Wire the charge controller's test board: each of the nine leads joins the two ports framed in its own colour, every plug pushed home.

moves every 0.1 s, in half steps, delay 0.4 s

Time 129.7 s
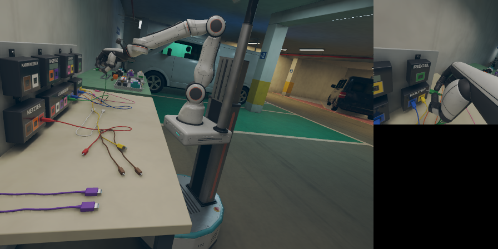C518 R376545543452586484432475569000t526552654i526579656m509565588r485561579l469559572e526459536

R479500494481538496500
R480500495484534496500
R486502495487526496500
R491502497491518497500
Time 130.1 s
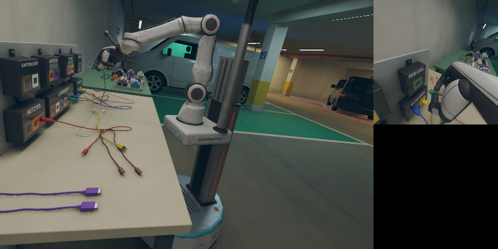C518 R372544541449585487457488589000t526552654i526579656m509565588r485561579l469559572e517458535

R496500499
R497498500500502500500
Rt502516492i503484490
R501498501500500500500t501512495i502488493r500501499
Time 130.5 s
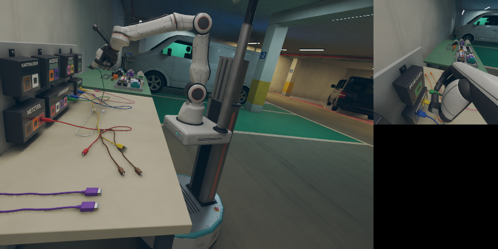C518 R368545540448585489477498597000t526552654i526579656m509565588r485561579l469559572e509459534

Rt501508497i502492495m500500499
Rr500500499
Rm500499500
Ri501492496
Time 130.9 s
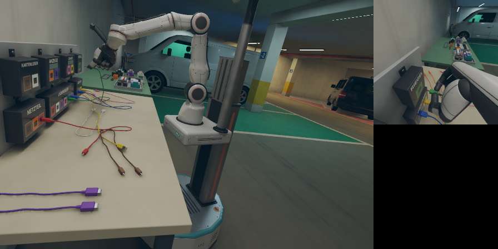C518 R367545540448585490481500598000t526552654i526579656m509565588r485561579l469559572e507459533

hold
hold
hold
hold
